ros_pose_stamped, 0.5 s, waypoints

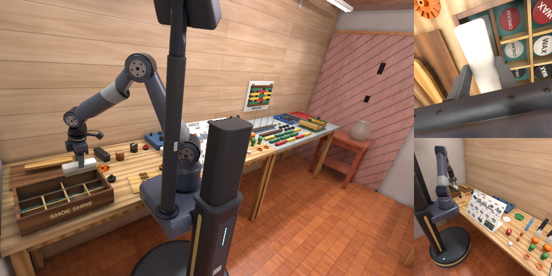R 369 357 151, 14 2 -99, -99 -6 -14, 41. Base. Camera -588 481 688, 68 -62 -39, -62 -77 12
pose: {position: {x: 0.3688, y: 0.3569, z: 0.1513}, orientation: {x: -0.726, y: 0.684, z: -0.045, w: 0.056}}
gripper: {position: 0.0412}
base: {forward: 0.0000, left: 0.0000, turn_left: 0.000}

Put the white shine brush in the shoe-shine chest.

pose: {position: {x: 0.3691, y: 0.3575, z: 0.1252}, orientation: {x: -0.726, y: 0.684, z: -0.044, w: 0.056}}
gripper: {position: 0.0337}
base: {forward: 0.0001, left: 0.0005, turn_left: 0.000}
